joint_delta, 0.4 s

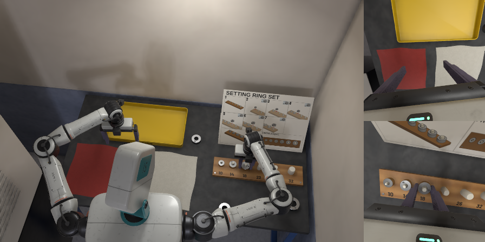R joints 86 74 -93 92 89 -83 25, 445 -455 33, 0 0 -100, -10 -99 0, 41. L joints 107 28 -97 87 -75 92 -122, 497 127 170, 0 0 -100, 0 -100 0, 128. Torso joints 349. Base. Camera -393 -199 1739, 54 3 -84, 3 -100 -2

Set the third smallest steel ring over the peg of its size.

R501500501500500498500510
